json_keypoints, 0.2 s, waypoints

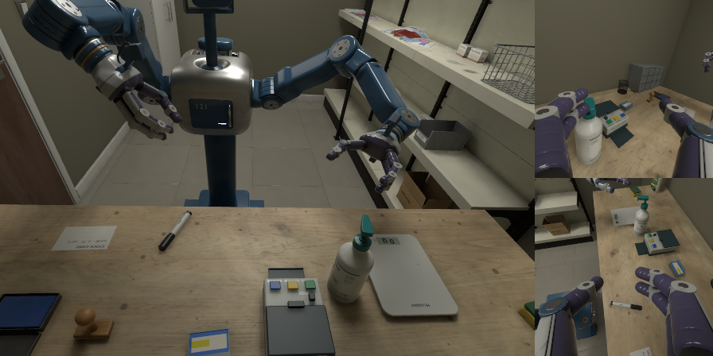R 644 -27 314, 13 69 -71, 99 -16 3, 44, tips 0 -37 146, 12 24 147, -12 24 147. L 703 358 258, 73 -68 -6, -68 -73 10, 98, tips 0 59 146, 12 -57 147, -12 -57 147. Camera 1155 128 580, -79 8 -61, 5 100 7
{"right": {"points": [627.5, -110.0, 399.1, 612.1, -22.1, 312.7, 675.0, -32.1, 314.9], "thumb": [0.0, -37.2, 145.7], "index": [11.5, 23.5, 146.7], "middle": [-11.5, 23.5, 146.7]}, "left": {"points": [615.4, 440.0, 265.4, 662.7, 314.9, 263.8, 742.8, 401.2, 252.4], "thumb": [0.0, 58.6, 145.9], "index": [11.5, -56.7, 146.7], "middle": [-11.5, -56.7, 146.7]}}

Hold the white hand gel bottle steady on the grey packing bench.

{"right": {"points": [644.7, -77.9, 381.7, 629.7, 19.2, 308.5, 678.6, 14.3, 308.5], "thumb": [0.0, -25.2, 145.7], "index": [11.5, 18.5, 146.7], "middle": [-11.5, 18.5, 146.7]}, "left": {"points": [624.3, 462.0, 213.7, 686.7, 343.4, 213.8, 756.5, 440.2, 208.3], "thumb": [0.0, 59.1, 145.8], "index": [11.5, -57.7, 146.5], "middle": [-11.5, -57.7, 146.5]}}
